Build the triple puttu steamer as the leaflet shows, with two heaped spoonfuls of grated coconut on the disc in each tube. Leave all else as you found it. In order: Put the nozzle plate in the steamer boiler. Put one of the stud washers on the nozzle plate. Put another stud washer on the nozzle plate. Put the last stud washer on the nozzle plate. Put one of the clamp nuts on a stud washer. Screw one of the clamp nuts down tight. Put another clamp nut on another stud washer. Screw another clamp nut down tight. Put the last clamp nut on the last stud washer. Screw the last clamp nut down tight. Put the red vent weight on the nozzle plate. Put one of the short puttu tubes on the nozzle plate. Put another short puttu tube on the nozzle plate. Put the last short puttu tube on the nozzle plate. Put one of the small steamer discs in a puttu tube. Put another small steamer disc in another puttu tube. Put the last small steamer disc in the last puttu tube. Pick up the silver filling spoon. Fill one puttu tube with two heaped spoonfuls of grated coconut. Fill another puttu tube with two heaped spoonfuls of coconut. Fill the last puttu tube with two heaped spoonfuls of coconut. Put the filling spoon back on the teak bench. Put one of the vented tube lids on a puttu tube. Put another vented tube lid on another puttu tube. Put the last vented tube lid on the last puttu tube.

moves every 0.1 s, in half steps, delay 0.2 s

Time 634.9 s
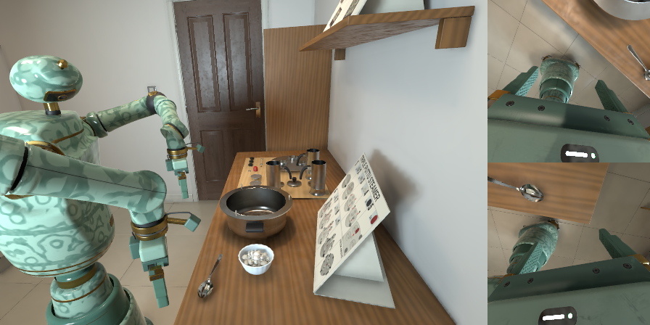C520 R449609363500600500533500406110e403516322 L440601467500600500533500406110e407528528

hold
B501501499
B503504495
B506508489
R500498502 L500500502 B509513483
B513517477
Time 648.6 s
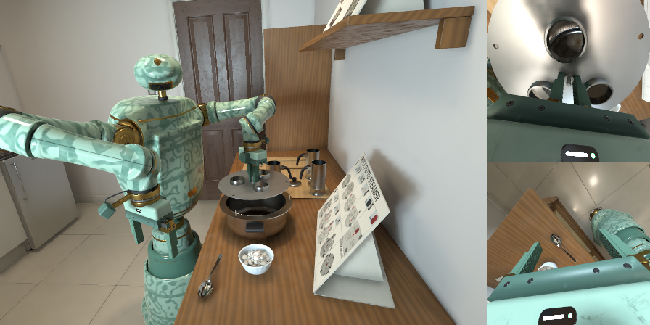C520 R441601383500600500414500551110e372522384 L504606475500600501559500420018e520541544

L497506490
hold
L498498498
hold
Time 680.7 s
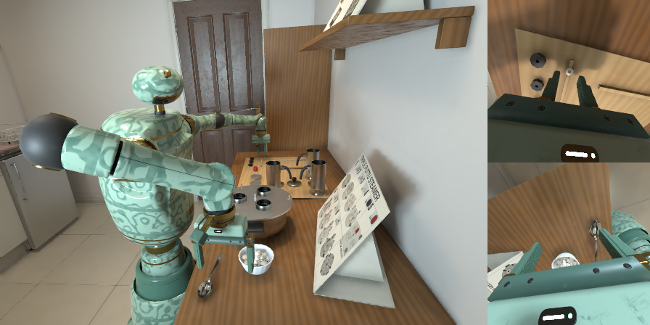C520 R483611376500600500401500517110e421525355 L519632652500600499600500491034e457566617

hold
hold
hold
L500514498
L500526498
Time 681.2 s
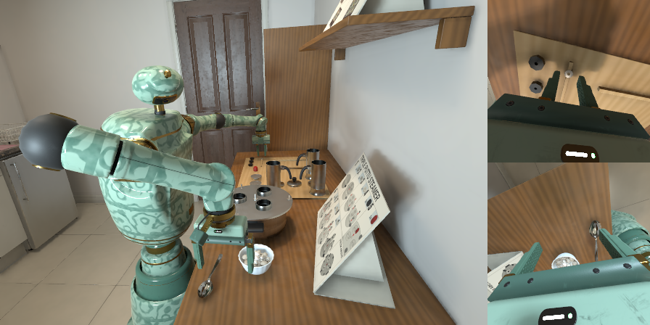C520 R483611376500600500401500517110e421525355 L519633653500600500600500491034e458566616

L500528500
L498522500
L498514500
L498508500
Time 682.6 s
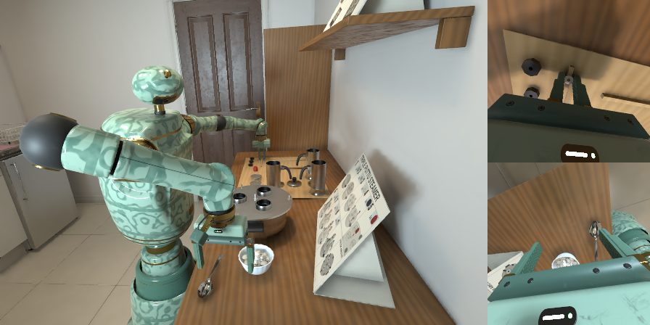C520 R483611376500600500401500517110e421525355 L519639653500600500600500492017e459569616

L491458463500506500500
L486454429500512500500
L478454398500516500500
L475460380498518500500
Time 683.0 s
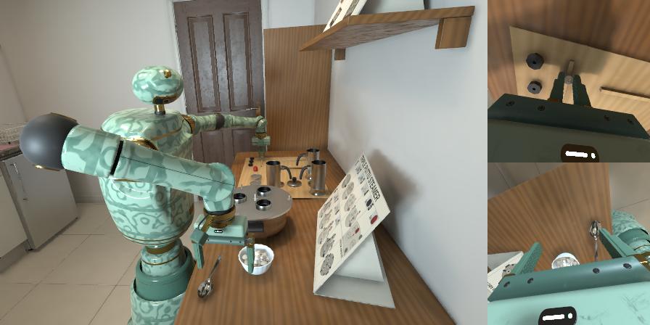C520 R483611376500600500401500517110e421525355 L518632647500600500599500489017e451565619

L474466370498520502500
L474468368498520502500
L474470368498520502500
L474472368496520502500
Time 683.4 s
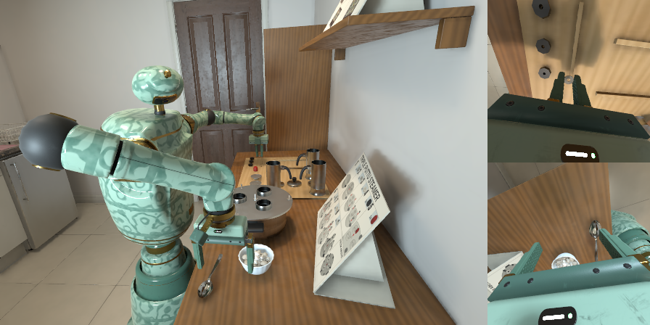C520 R483611376500600500402500517110e421525355 L514624622500600501597500476017e441561622

L476474368498520502500
L474474368498520502500
L475474366498520500500
L475476366498520500500
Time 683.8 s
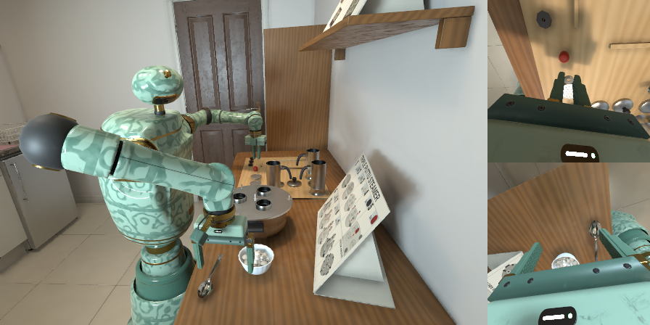C520 R483611376500600500402500517110e421525355 L509619595500600501592500462017e443561622

L474478368498518502500e566506479
L475478366498520502500e578504472
L476476368498520500500
L474478368498520502500
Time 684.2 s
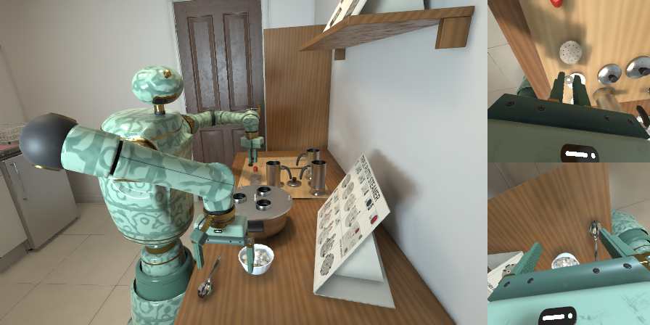C520 R483611376500600500402500517110e421525355 L503613563500600500585500448017e456562618

L473478365500520502500
L475480366500520500500
L475482364498520500500
L474482368498520502500
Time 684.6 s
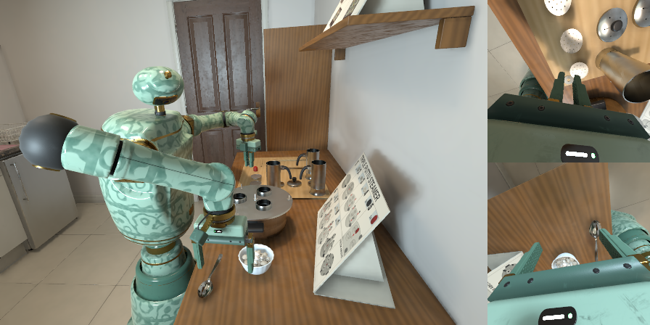C520 R483611376500600500402500517110e421525355 L498609535500600501577500436017e479563603

L474482372498520502500
L476484378498518500500
L481490406498512500500
L487496439498508500500
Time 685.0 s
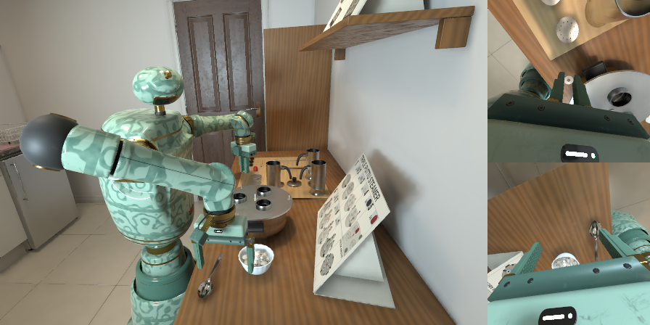C520 R483611375500600500401500517110e421525355 L493605508500600501567500426017e496562579

L493498467
L497500484
L499500492
hold
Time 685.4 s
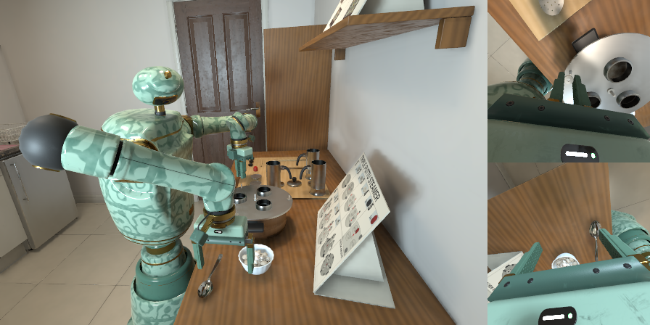C520 R483611376500600500401500517110e421525355 L491605499500600500565500424017e500562570

hold
hold
hold
L498512498e500516498
L498524496
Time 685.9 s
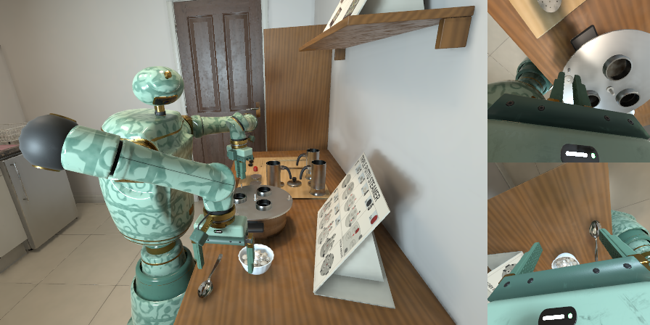C520 R483611375500600500402500517110e421525355 L491605499500600500565500424017e500562569

L498528496
L498524498
L500522502
L502518504
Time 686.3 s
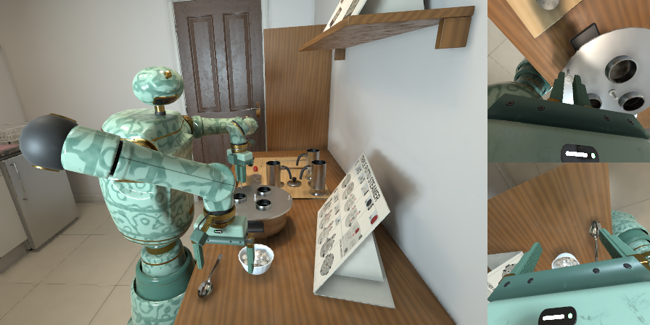C520 R483611375500600500402500517110e421525355 L491611498500600500565500424017e500566569

L502514504
L500512502
hold
L500502500
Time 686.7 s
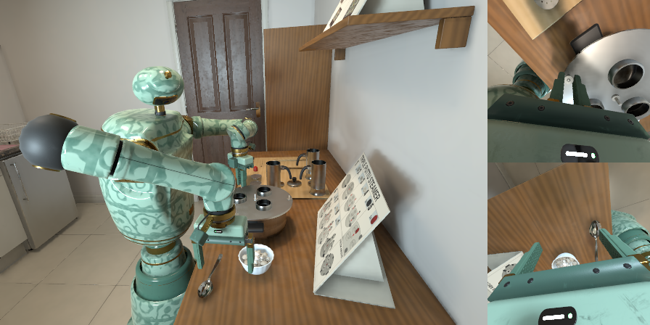C520 R483611376500600500402500517110e421525355 L492614498500600500565500424017e500568570

hold
hold
L500506500
L500512500500500500511
hold
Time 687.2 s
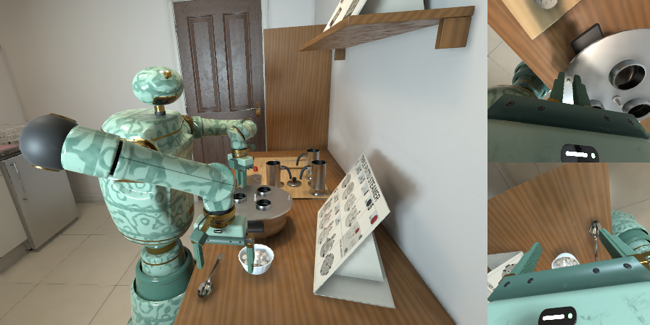C520 R483611376500600500402500517110e421525355 L492615498500600500565500424017e500569569

L498502500
hold
hold
hold
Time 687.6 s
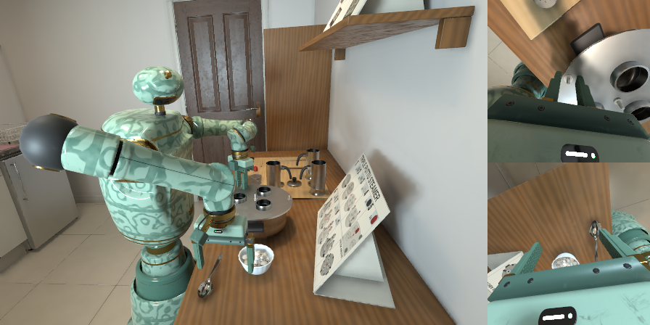C520 R483611376500600500402500517110e421525355 L491616498500600500565500424028e499570569

L500472502
L502446504500500500514
L510430523500494500500
L522426548500486500500e484460545
L536438583500482500500
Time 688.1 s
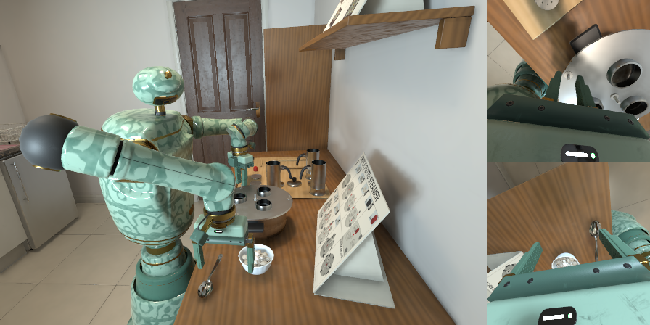C520 R483611375500600500402500517110e421525355 L492609499500600500565500424041e500563571

L542460608500480500500
L542482622502480500500
L538496627502480500500
L532506629502480500500
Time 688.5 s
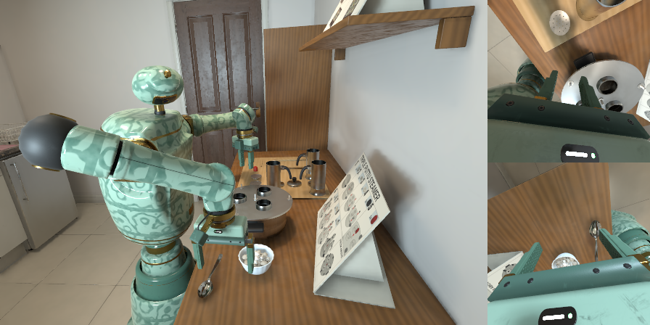C520 R483611376500600500401500517110e421525355 L500597518500600499575499433042e489557591

L528514631502480500500
L524520632500478500500
L520526632500478500500
L513530633502480500500
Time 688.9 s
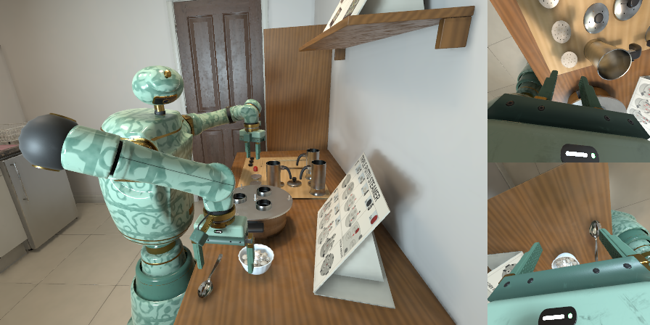C520 R483611376500600500402500517110e421525355 L506599545500600499584500445042e470557610

L507534633502480500500
L502536631502480500500
L498540628502478500500
L494544628502478500500
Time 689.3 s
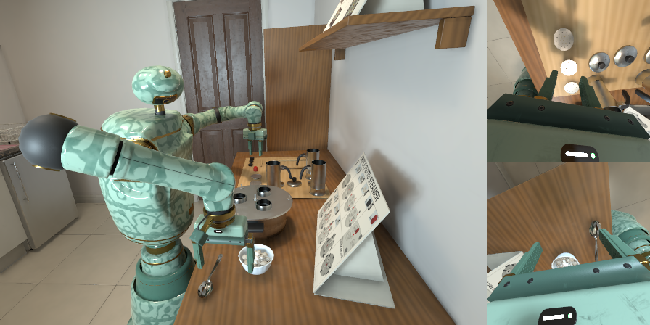C520 R483611376500600500402500517110e421525355 L508606576500600499592500460042e451559620

L490548628502480500500
L484554627502480500500
L480558623502480498500
L475564612502480498500
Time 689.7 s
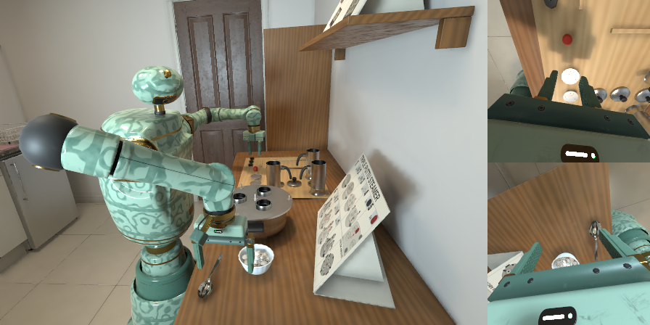C520 R483611376500600500402500517110e421525355 L506616603499600499597500475042e437559623

L474566600502482500500
L478560572502486500500
L484548547502492500500
L492526521502496500500
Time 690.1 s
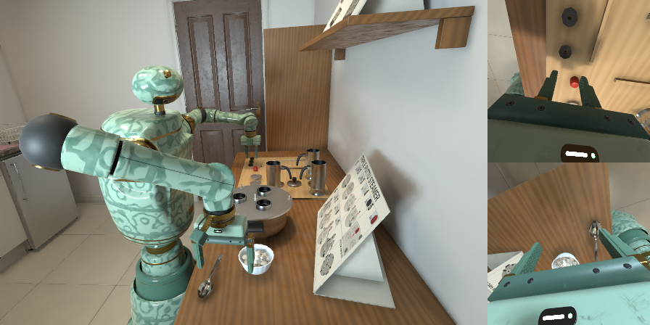C520 R483611376500600500402500517110e421525355 L501629624500600499599500487042e431558624

hold
hold
hold
L500500500
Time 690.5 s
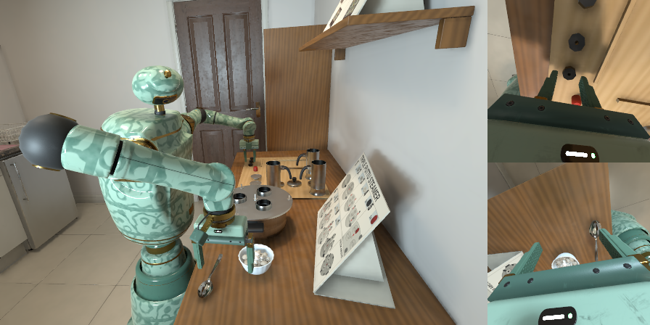C520 R483611376500600500401500517110e421525355 L500632626500600500599500489042e431558624

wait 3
L500506500500518500500
L500512498500536500500
L500514498500548500500
L500516500500550498500
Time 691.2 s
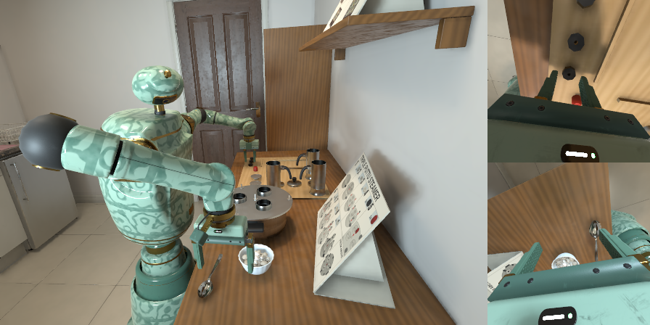C520 R483611376500600500401500517110e421525355 L500633626500600500598500480042e432559624

L500520500500534498500
L500522500500514500500
L500518500
L500510500500500500460
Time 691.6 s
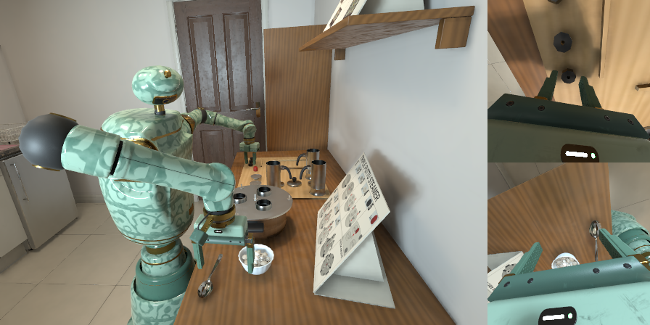C520 R483611376500600500401500517110e421525355 L501638626500600500588500453042e433559623

L498502500500500500460
L498500500500500500469
hold
hold
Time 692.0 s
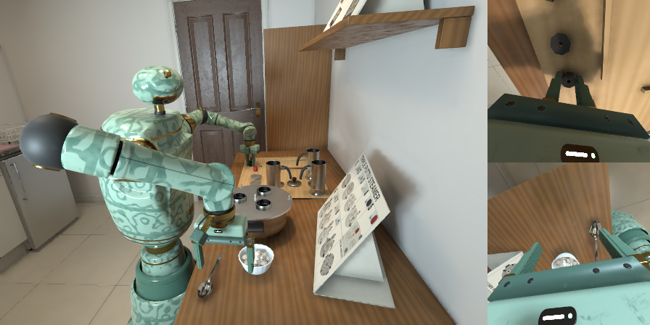C520 R483611376500600500401500517110e421525355 L500639626500600500588500453026e433559623

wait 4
L500500498
hold
hold
hold
L500484500
L500466498500496500500
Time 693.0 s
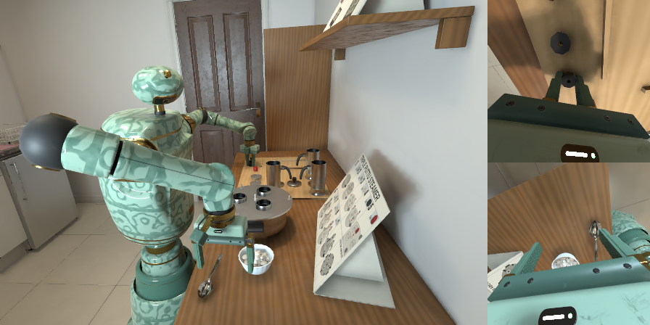C520 R483611376500600500402500517110e421525355 L501639626500600500588500453026e433559623

L504440480500476500500
L510422455500452500500
L514418423500434502500
L516422399500424502500
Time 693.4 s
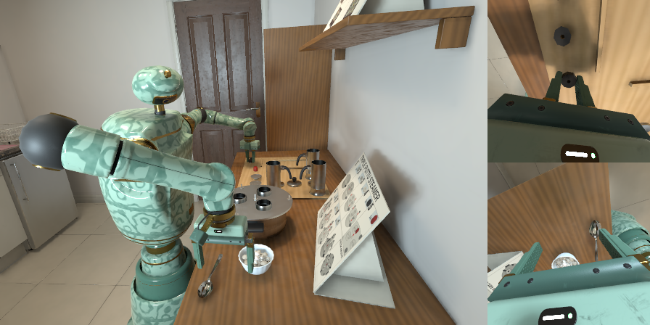C520 R483611376500600500402500517110e421525355 L502628621500600500595500469026e431558624

L517436381500418502500
L516448373498418500500
L512458369498418500500
L508466368498418500500e571506486
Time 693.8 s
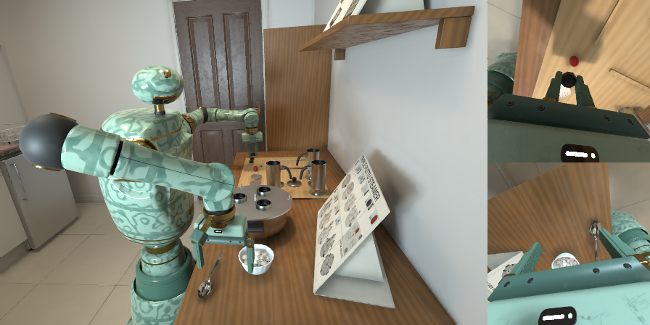C520 R483611376500600500402500517110e421525355 L506613594500600500594500534026e438559623

L505472364498418502500
L505474364500418502500
L501478362500416502500
L499482363498418500500
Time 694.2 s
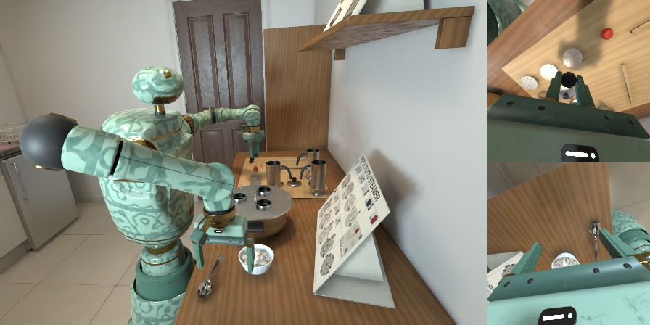C520 R483611376500600500402500517110e421525355 L507607565500600500557500582026e455560618

L495484363498418500500
L491486361498418500500
L491488361500418500500
L489490361500416502500
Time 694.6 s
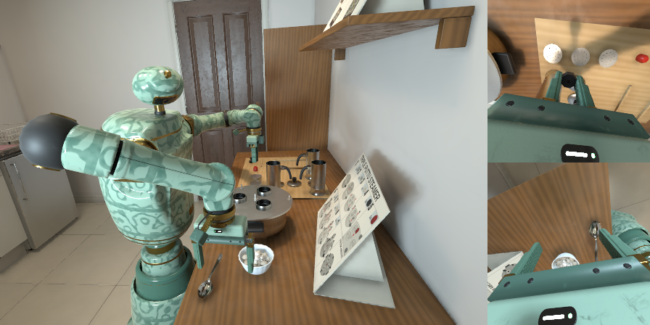C520 R483611376500600500401500517110e421525355 L506604536500600500502500600026e477564604

L485492362498416502500
L481494362498416500500e570508377
L477494362500416500500e558492374
L475494366500418500500e544488373
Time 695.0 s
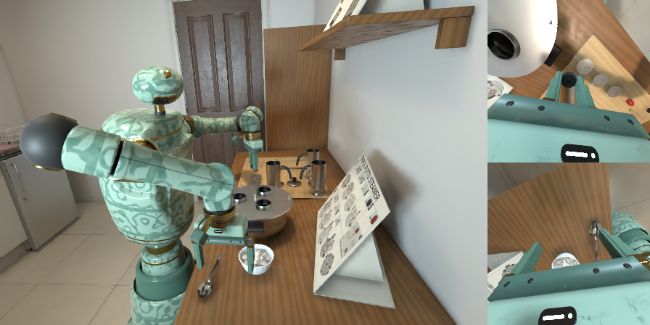C520 R483611376500600500401500517110e421525355 L503602507500600500444500583026e496567579

L473496363498418500500e532490370
L473500365498418500500e520494369
L469500365498416500500e508496368
L466500369498418500500
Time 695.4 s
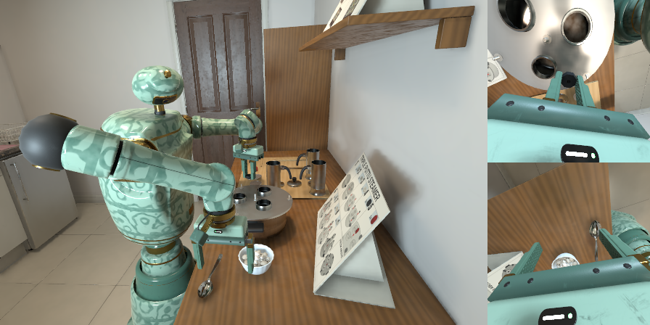C520 R483611376500600500402500517110e421525355 L498601481500600500410499543026e504565550

L464502371498420500500
L463506381498426500500
L469506409498446500500
L479506442498470500500e480496446
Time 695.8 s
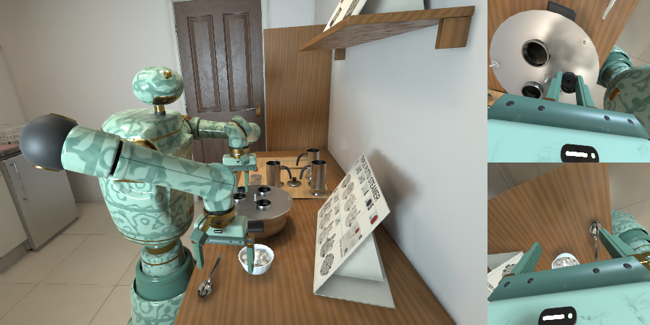C520 R483611375500600500402500517110e421525355 L490602451499600500402500481026e500566522

L490504471498486500500
L497502486
L500500496500496500500
hold
